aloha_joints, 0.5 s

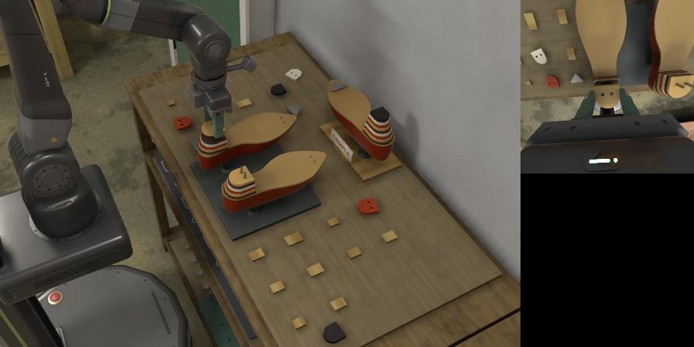R joints -3 16 104 0 61 3, 421 -45 1031, 0 0 -100, 1 -100 0, 43. Torso joints 467. Base. Camera 106 -909 1919, 29 59 -76, 90 -44 0
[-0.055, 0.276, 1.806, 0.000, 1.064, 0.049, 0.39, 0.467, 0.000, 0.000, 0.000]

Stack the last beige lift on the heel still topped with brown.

[-0.057, 0.302, 1.831, 0.000, 1.013, 0.050, 0.29, 0.467, 0.000, 0.000, 0.000]
